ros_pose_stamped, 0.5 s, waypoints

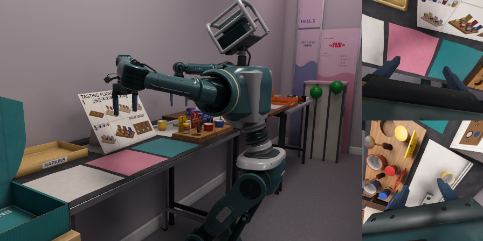R 485 -235 1011, -1 1 -100, 82 58 0, 73. L 452 268 1044, 0 0 -100, 0 -100 0, 110. Base. Camera -446 1303 1263, 50 -84 -19, -86 -51 0
right_pose: {position: {x: 0.4854, y: -0.2350, z: 1.0113}, orientation: {x: -0.460, y: -0.888, z: -0.001, w: 0.006}}
right_gripper: {position: 0.0727}
left_pose: {position: {x: 0.4515, y: 0.2682, z: 1.0438}, orientation: {x: -1.000, y: 0.000, z: 0.000, w: 0.000}}
left_gripper: {position: 0.1100}
base: {forward: 0.0000, left: 0.0000, turn_left: 0.000}

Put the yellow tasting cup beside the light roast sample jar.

right_pose: {position: {x: 0.5835, y: -0.2214, z: 1.0014}, orientation: {x: -0.464, y: -0.886, z: -0.002, w: 0.000}}
right_gripper: {position: 0.0756}
left_pose: {position: {x: 0.4516, y: 0.2682, z: 1.0435}, orientation: {x: -1.000, y: 0.000, z: 0.000, w: 0.000}}
base: {forward: -0.0002, left: 0.0001, turn_left: 0.000}
